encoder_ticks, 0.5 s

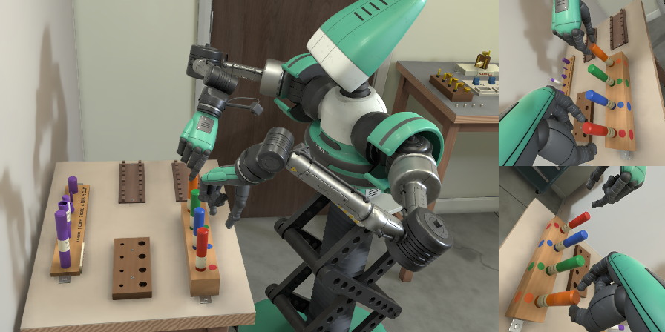R joints 105 39 -77 114 76 -71 15, 489 -9 153, 25 -13 -96, 53 84 2, 13, tips 15 27 124, 15 66 125, 6 45 63, -10 43 56, -22 42 51. L joints 89 57 -53 95 104 -85 -40, 525 209 186, 17 4 -98, -23 97 0, 21, tips 15 -21 125, 15 -71 126, 7 -44 74, -10 -40 66, -21 -39 60. Torso joints 220. Base. Camera 956 1001 843, -45 -73 -51, -88 47 9
3244,2492,1167,3345,2907,1243,2222,13,15,27,124,15,66,125,6,45,63,-10,43,56,-22,42,51,3066,2691,1451,3134,3228,1080,1594,21,15,-21,125,15,-71,126,7,-44,74,-10,-40,66,-21,-39,60,220,0,0,2048

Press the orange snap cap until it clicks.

3244,2484,1186,3308,2965,1231,2202,11,15,29,124,15,64,125,6,44,74,-10,41,66,-21,39,59,3066,2691,1451,3134,3228,1080,1594,21,15,-22,124,15,-71,125,7,-44,74,-10,-40,66,-21,-39,60,220,0,0,2048
